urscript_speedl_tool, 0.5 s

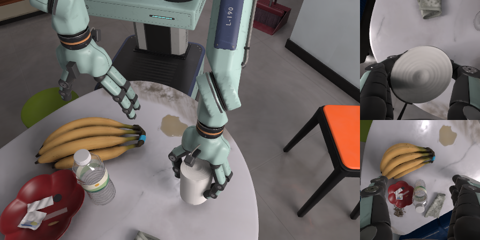R -205 499 452, 0 100 0, 97 0 -25, 152, tips 0 -92 177, 15 90 178, -15 90 178. L 39 653 311, -12 97 -22, -87 0 50, 70, tips 0 51 177, 15 -39 178, -15 -45 178. Camera 1228, -1 79 62, 100 1 0

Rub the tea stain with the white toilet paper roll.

speedl(in_tool([0.000, 0.000, 0.000, 0.00, 0.00, 0.00]), a=5) # right
rq_move(0) # right
set_thumb([0.000, 0.000, 0.000]) # right
set_index([0.000, 0.000, 0.000]) # right
set_middle([0.000, 0.000, 0.000]) # right
speedl(in_tool([-0.116, 0.113, -0.035, 0.00, 0.00, 0.00]), a=5) # left
rq_move(163) # left
set_thumb([0.000, -0.003, 0.000]) # left
set_index([0.000, 0.003, -0.001]) # left
set_middle([0.000, 0.003, -0.001]) # left
